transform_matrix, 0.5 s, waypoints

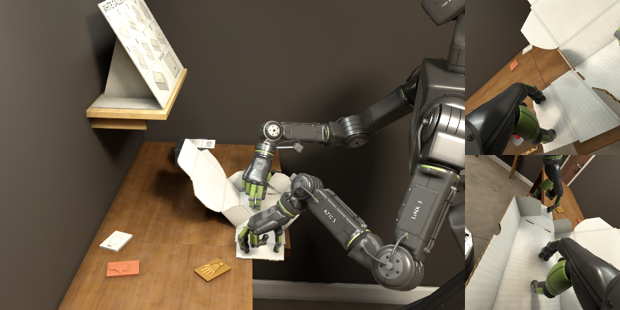R 508 -23 817, 2 0 -100, 9 100 0, 50, tips 15 15 125, 24 79 125, 7 80 125, -10 40 66, -21 39 59. L 439 221 818, 0 0 -100, -96 -28 0, 64, tips 15 -7 125, 24 -86 126, 6 -86 125, -10 -40 66, -21 -39 60. Base. Camera 205 1295 1593, 26 -87 -42, -95 -30 3
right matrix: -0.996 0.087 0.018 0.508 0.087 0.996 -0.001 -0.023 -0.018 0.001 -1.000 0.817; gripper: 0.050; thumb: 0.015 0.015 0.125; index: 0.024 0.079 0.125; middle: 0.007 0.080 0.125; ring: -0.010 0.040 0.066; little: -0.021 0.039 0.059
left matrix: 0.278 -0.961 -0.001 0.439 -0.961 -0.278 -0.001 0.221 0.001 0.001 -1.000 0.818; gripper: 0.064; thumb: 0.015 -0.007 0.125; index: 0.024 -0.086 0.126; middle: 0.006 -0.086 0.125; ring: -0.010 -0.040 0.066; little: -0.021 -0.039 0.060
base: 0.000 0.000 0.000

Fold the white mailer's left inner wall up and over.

right matrix: -0.996 0.083 0.012 0.505 0.083 0.996 0.009 -0.022 -0.011 0.010 -1.000 0.804; gripper: 0.035; thumb: 0.015 0.021 0.124; index: 0.024 0.083 0.126; middle: 0.006 0.079 0.125; little: -0.021 0.039 0.060
left matrix: 0.277 -0.961 0.011 0.441 -0.960 -0.278 -0.038 0.217 0.039 0.000 -0.999 0.844; index: 0.024 -0.086 0.125; ring: -0.010 -0.040 0.067; little: -0.021 -0.039 0.059
